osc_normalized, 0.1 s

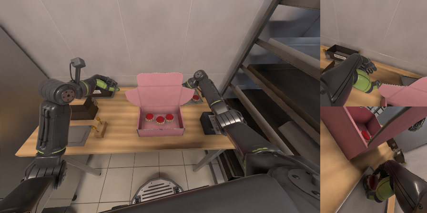R 590 -214 26, 24 15 -96, -18 98 11, 30, tips 15 15 124, 15 76 125, 6 44 71, -10 40 63, -21 39 57. L 546 119 231, 25 -73 -64, -95 -33 0, 28, tips 15 -25 124, 21 -69 125, 4 -68 125, -12 -69 122, -28 -71 109. Base. Head -11 49. Camera 101 -15 555, 65 -12 -75, -19 -98 0

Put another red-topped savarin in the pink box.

[0.000, 0.000, 0.000, 0.000, 0.000, 0.000, 0.69, 0.000, 0.000, 0.000, 0.000, 0.000, 0.000, 0.000, 0.000, 0.000, 0.000, 0.000, 0.000, 0.000, 0.000, 0.000, 0.000, 0.000, 0.000, 0.000, 0.000, 0.000, 0.40, 0.000, 0.000, 0.000, 0.000, 0.000, 0.000, 0.000, 0.000, 0.000, 0.000, 0.000, 0.000, 0.000, 0.000, 0.000, 0.000, 0.000, 0.000, 0.000, 0.000]
